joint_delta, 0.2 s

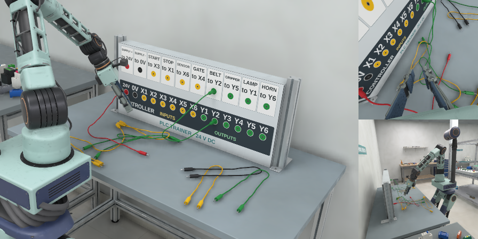R joints -63 39 -47 107 -2 36 78, 540 106 139, 31 -39 -87, -78 -62 0, 27. Torso joints 347. Base. Camera -715 -863 796, 79 46 -41, 52 -85 6

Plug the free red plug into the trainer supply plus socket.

R497516478515522526555500 B500500500
